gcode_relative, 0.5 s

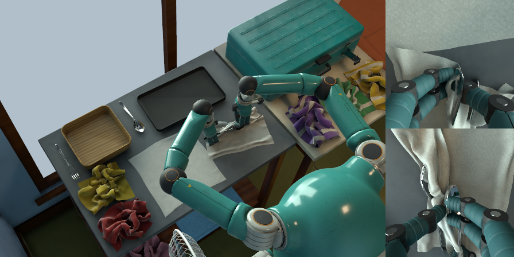R 548 -33 834, -1 5 -100, -98 18 2, 0, tips 0 -13 145, 12 2 145, -12 2 146. L 554 95 798, -7 -18 -98, 99 -16 -4, 0, tips 0 8 145, 12 -3 146, -12 -2 147. Base. Camera -210 707 2466, 43 -29 -85, -53 -85 2

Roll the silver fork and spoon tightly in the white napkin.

T1 G91 G1 X-2.4 Y-12.2 Z-0.6
